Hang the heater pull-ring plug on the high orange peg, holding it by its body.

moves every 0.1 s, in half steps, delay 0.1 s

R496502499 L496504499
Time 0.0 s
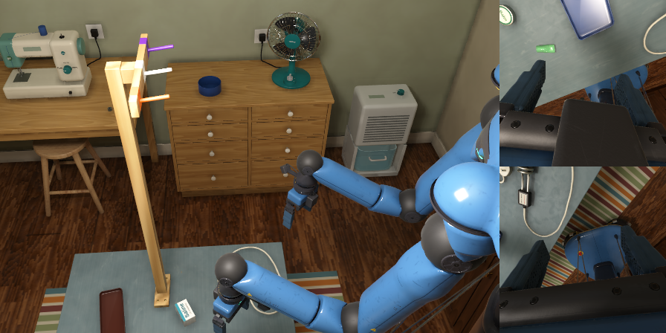C544 R543788495492600500567506574094e618754475 L494788406499600500555500583094e564756384

R496504499 B502500501
B507500505
B514501509
B521501513
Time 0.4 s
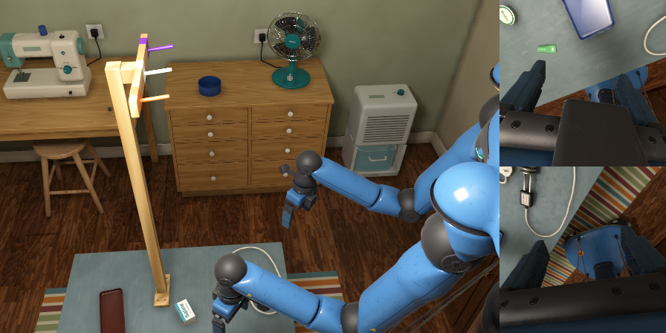C544 R541787495492600500566506575094e617754475 L493788406499600500554500584094e564756384

B527503519
B532504523
B534504523
B534501521
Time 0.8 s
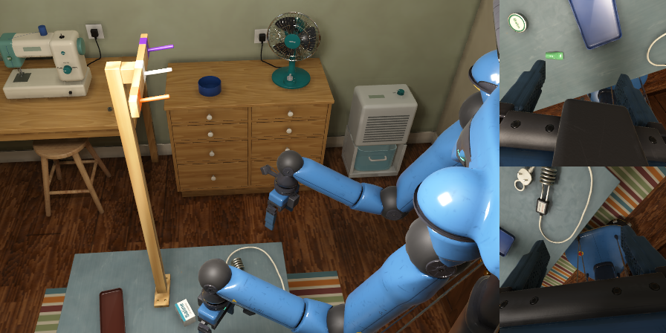C544 R526787493492600500562505578094e604753480 L482788401499600501550500587094e555755387

B531500519
B528500518
B524501516
B519501513
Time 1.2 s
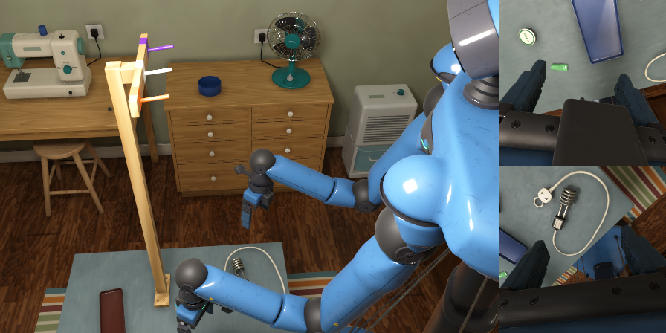C544 R507788496492600498557506582094e584753486 L470788401499600500544501590094e542755389

B513501509
B507500505
hold
hold
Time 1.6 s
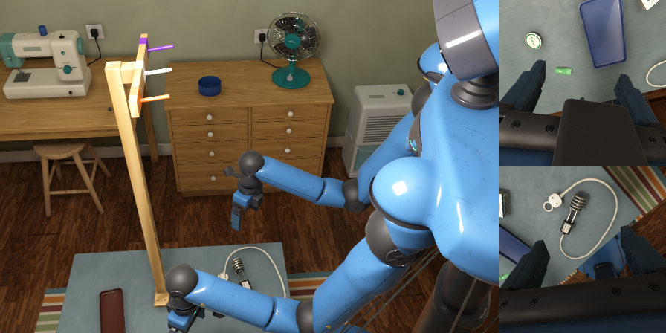C544 R502788494492600499555505583094e580753487 L466789399500600500542500591094e539755389

hold
hold
hold
hold
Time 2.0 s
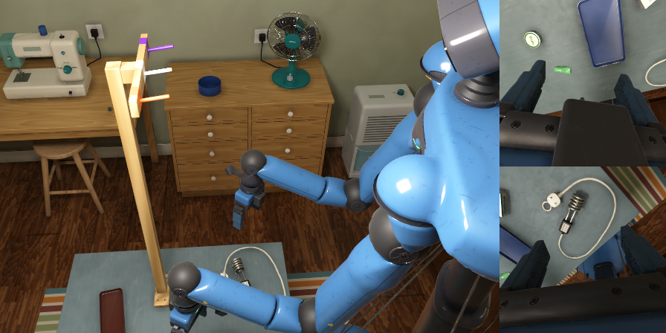C544 R503787495492600498555506583094e580753487 L467788400499600500542500591094e540755390

hold
hold
L500502502
hold
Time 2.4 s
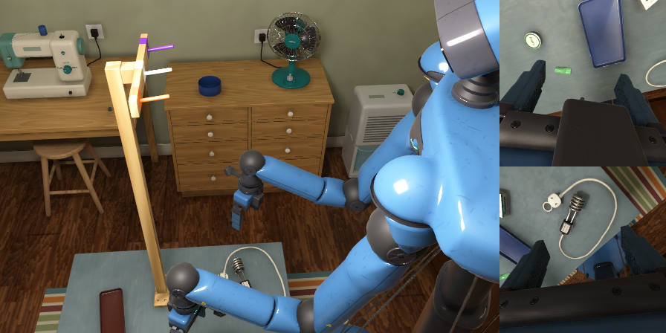C544 R502788495492600498555506583094e580753487 L467788400499600500542500591094e540755389

R498508502 L498508502
R496518501e517520495 L496518501e517520495
R496532501e515536495 L496532501e517536495
R496544501e517546495 L496544501e517546495
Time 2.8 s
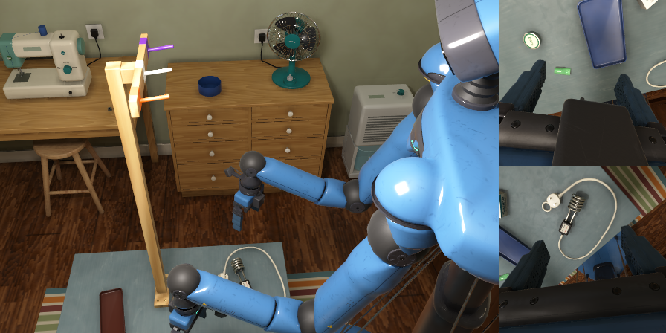C544 R503791495492600498555506583094e580757487 L467792400499600500542500591094e540758389

R496552501e519548496 L496552501e519548496
R498552500e519548496 L498552502e519548496
R498550500e519548496 L498550500e519546496
R496546501e517546495 L498546500e517546495
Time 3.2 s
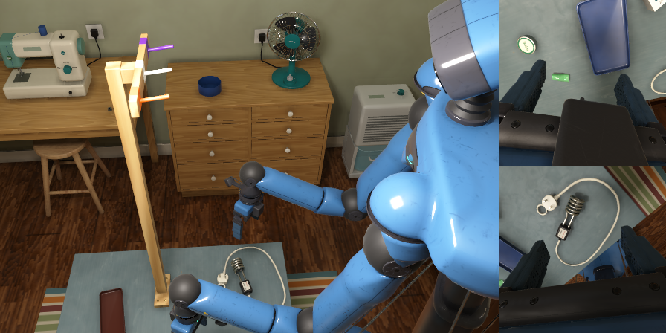C544 R503800494492600498555506583094e580764487 L467801400499600500542500591094e540765389

R496544501e515546495 L498544502e517546495
R498542502e515546495 L496542501e515546497
R498542502e515546495 L496542501e515546497
R498544502e515546495 L498542502e515546495
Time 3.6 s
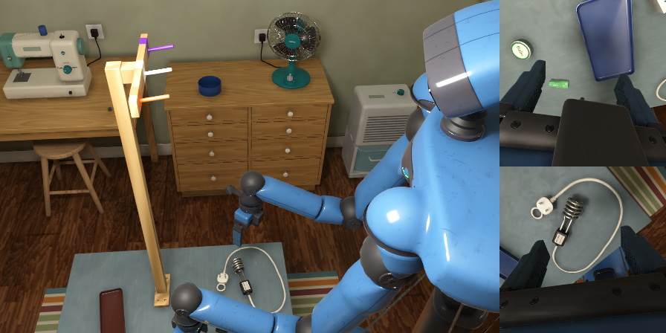C544 R503810494492600498555506583094e581775487 L467811399499600500542500591094e540777389

R496542501e515546497 L498542502e515546495
R496544501e515546497 L498544502e515546495
R498542502e515546497 L496542501e515546497
R498536500e513546496 L498536502e513544496
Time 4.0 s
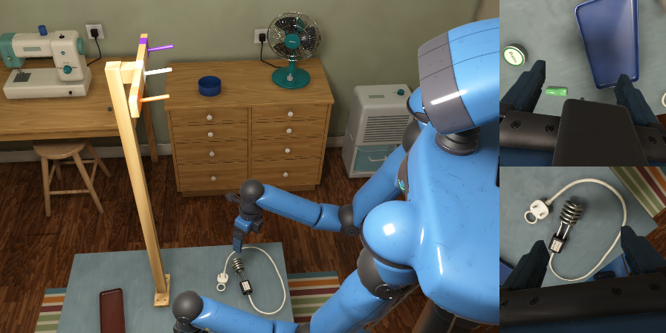C544 R502819495492600498555506583094e581784487 L467820400499600500542500591094e540786389

R498522500e511534496 L498522502e511534496
hold
hold
R498504502 L498504500
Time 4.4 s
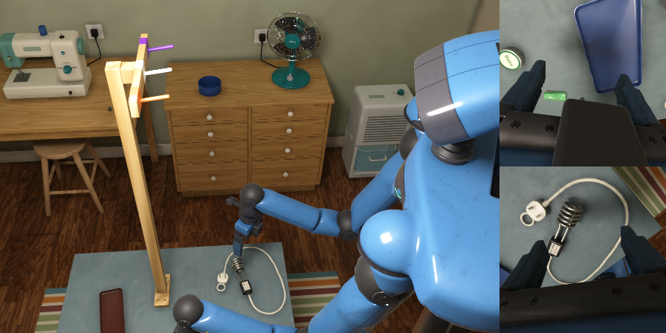C544 R502821494492600498555506583094e580787487 L467822400499600500542500591094e540789389

hold
hold
R496506501498508500500
R494506501496516499500
R490504500492530498500
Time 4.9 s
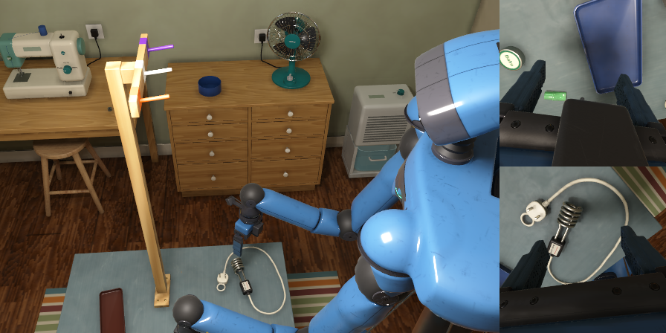C544 R502822495492600498559506581094e580787487 L467822400499600500542500591094e540789389

R488506500488546498500
R484508499486560497500
R482508499485568495495
R482508500483572495500
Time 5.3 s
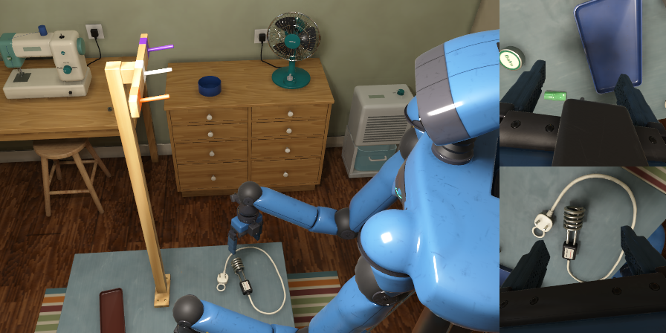C544 R500822494492599492584511553094e578786489 L467822400499600500542500591094e540789389

R482508500481574492491
R482510499482574490500
R482510499482574488496
R482510499480574486500
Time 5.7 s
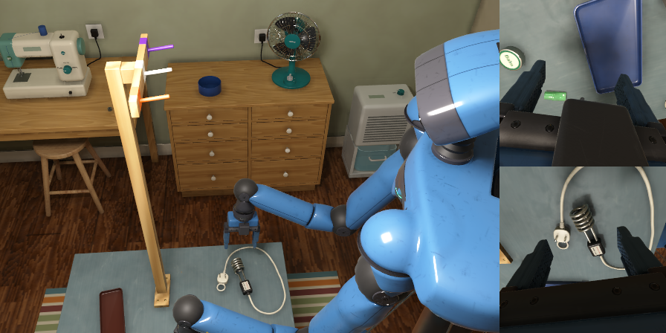C544 R497823494491598484599509505085e576785490 L467822400499600500542500591094e540789389

R482510499481574484496
R482510499481574482500
R482510499481572482495
R484512499481572480500
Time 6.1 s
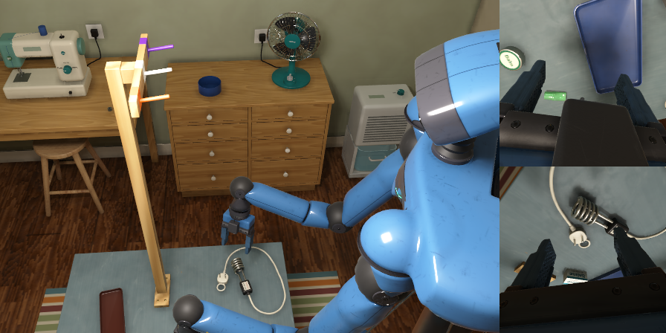C544 R494824493491596475587495450077e573784492 L467822400499600500542500591094e540789389

R484512499482570478496
R484510499482570476500
R484512499481570474496
R484514499481570474500
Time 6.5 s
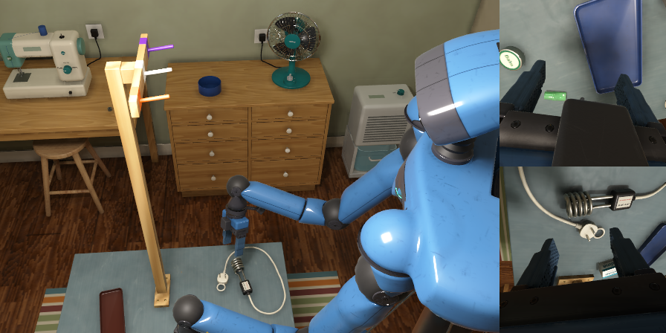C544 R490826492491593465540471413064e569782495 L467822400499600500542500591094e540789389

R484512499481570472496
R484512497481568470500
R484514497482568468496
R486514497480568468500
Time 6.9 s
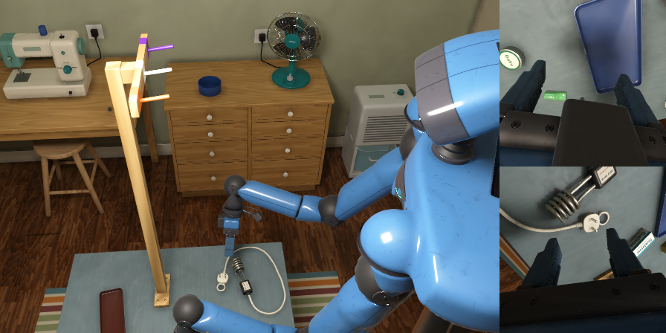C544 R488828492491590457484456412056e567780496 L467822400499600500542500591094e540789389

R486514497480566466500
R486514497481564464500
R488514498481564462500
R488516498481564462500
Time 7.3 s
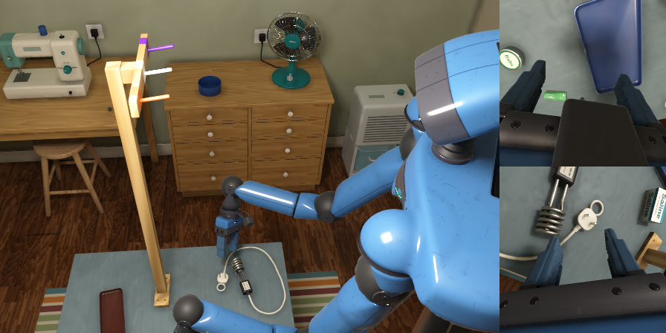C544 R486830491491586449438455435056e565778498 L467822400499600500542500591094e540789389

R489518496481562460497
R489516496482560458500
R489516496482558458500
R493516497483552462500
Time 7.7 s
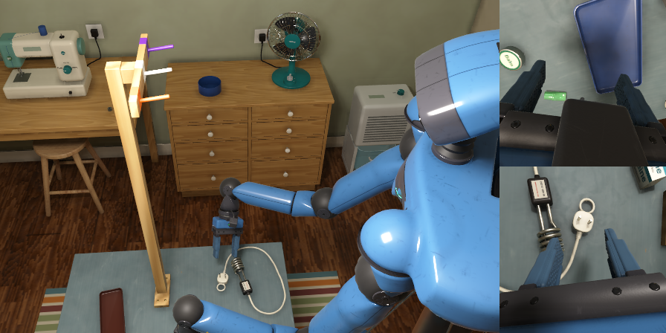C544 R484832489491580441404478484056e561775500 L467822400499600500542500591094e540789389

R493514497486542469500
R492512498490528478500
R494510501494516487500
R496508501497508493500
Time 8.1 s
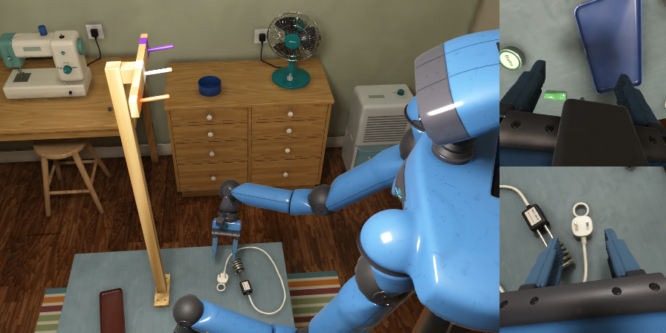C544 R484834488491576436401499513053e560774501 L467822400499600500542500591094e540789389

hold
hold
hold
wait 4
R491508502
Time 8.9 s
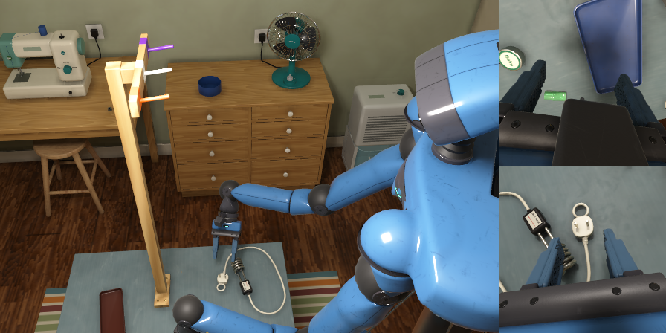C544 R484834488491576436401500515053e560774501 L467822400499600500542500591094e540789389

R491510504
hold
hold
hold
R493512495500500500494
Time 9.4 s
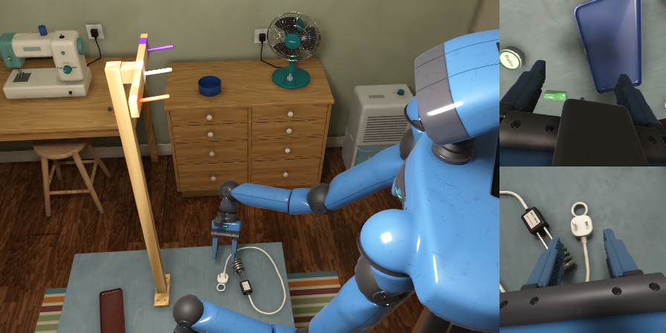C544 R483835489491576436401500515053e560774502 L467822400499600500542500591094e540789389

R493520484500498500500
R492536470
R489548461502498502500
R489550463
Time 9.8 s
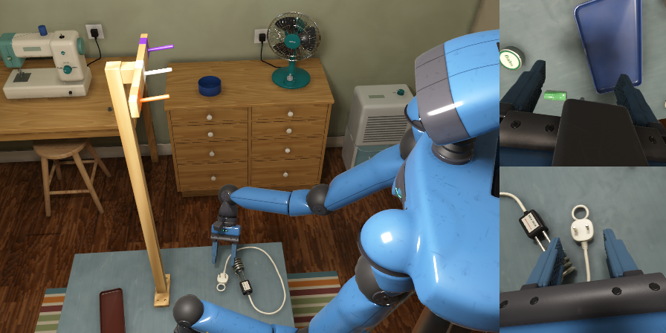C544 R483838485491576436401500514053e559773500 L467822400499600500542500591094e540789389

R488546469
R488538477500500500500
R491530486
R491518494
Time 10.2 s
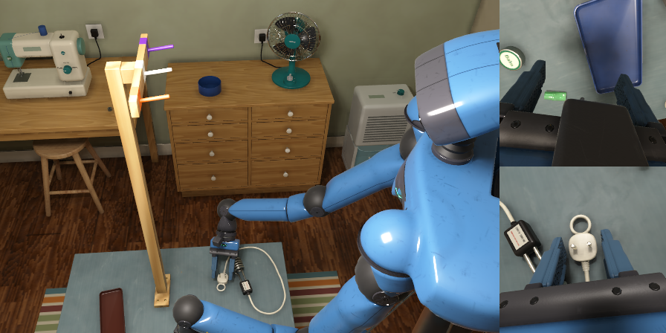C544 R482847477491577436401499513047e555771497 L467822399499600500542500591094e540789389

hold
hold
R493510503500500500460
R491508502500500500460
R491508502500500500460
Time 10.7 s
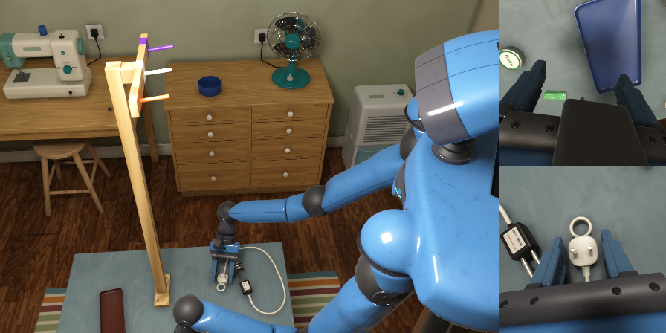C544 R482848476491577436401499513047e555771497 L467822400499600500542500591094e540789389

hold
R491508502500500500463
hold
hold
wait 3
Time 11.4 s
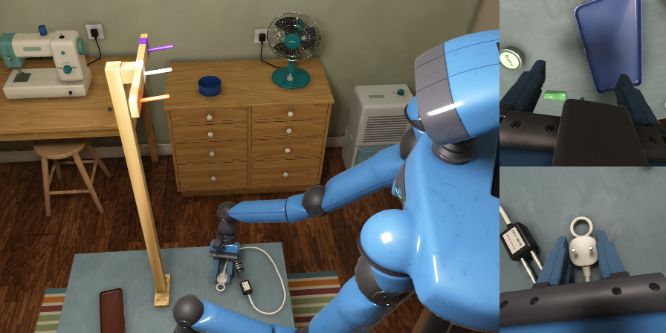C544 R482848476491577437401499513035e555771497 L467822400499600500542500591094e540789389

hold
R493496503
R493478503498500500500
R496452501495502503500
R496430499493504507500
R496410499488508512500
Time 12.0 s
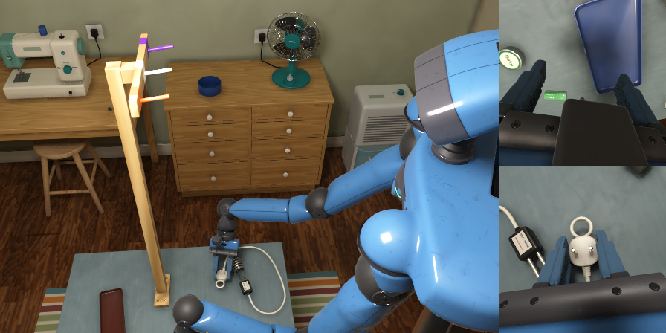C544 R482842476489576436401498514035e559775497 L467822400499600500542500591094e540789389

R494396499483510515500
R494390501480512519500
R494388501480514521500
R496390501478514520500
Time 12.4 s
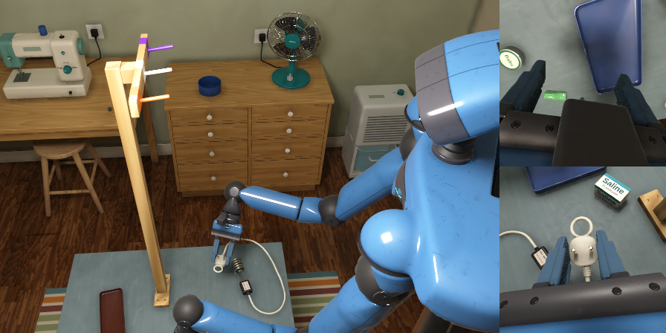C544 R481816476473565429404487524035e571783496 L467822400499600500542500591094e540789389

R497388504478512520500
R497386506480514521500
R497388506479514522500
R499388506477514522500
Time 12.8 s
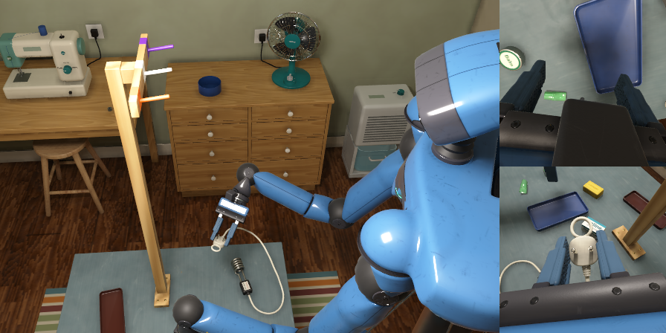C544 R481790477457549424410477537035e577785496 L467822400499600500542500591094e540789389

R499386506478514520500
R499386506480514521500
R498386508479514522500
R500386508479514522500
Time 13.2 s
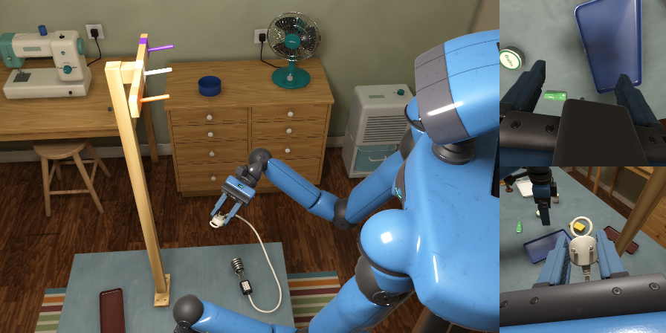C544 R482768478444532424418471549035e579786497 L467822400499600500542500591094e540789389

R500386508479514522500
R500386510479514522500
R502386511480514521500
R502386511480514521500
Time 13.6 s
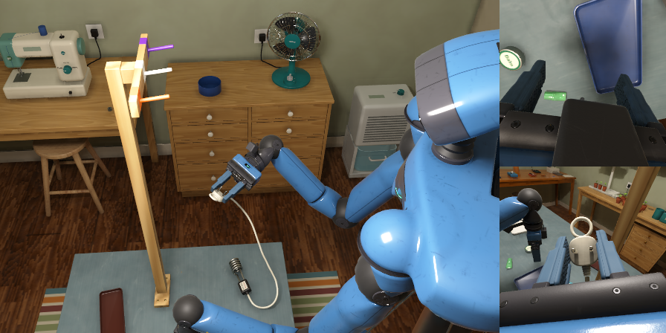C544 R483742480432510427429467562035e579785498 L467822400499600500542500591094e540789389

R502386511479514522500
R502386511479514522500
R502388509482514521500
R502388511482514521500
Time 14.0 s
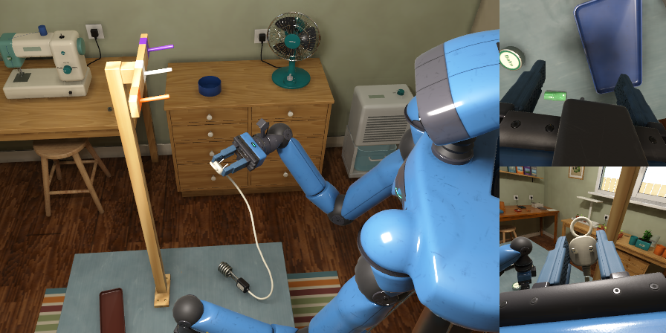C544 R484716482425489435441467574035e575784500 L467822400499600500542500591094e540789389

R502386511479514522500
R502386511479516522500
R502388511480516521500
R502392511480514521500
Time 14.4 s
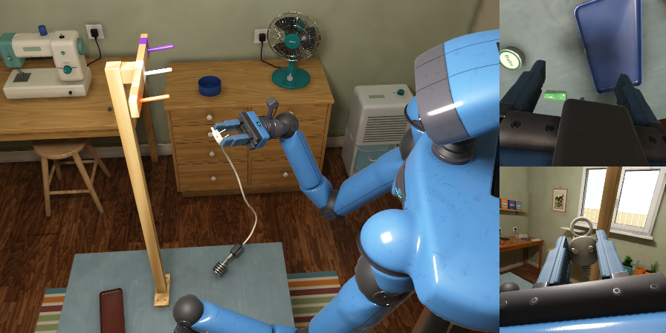C544 R485687484422465449457471585035e565778501 L467822400499600500542500591094e540789389

R500400510481514523500
R500418508481514523500
R500434508480514521500
R499454506482512517500
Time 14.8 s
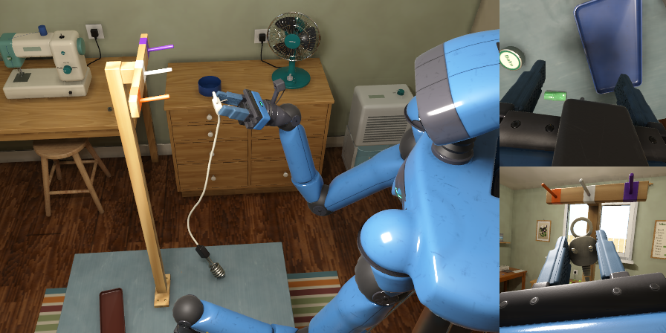C544 R486667486424446463470478593035e558773499 L467822400499600500542500591094e540789389

R499468506487510514500
R497482506492508509500
R495490503
hold
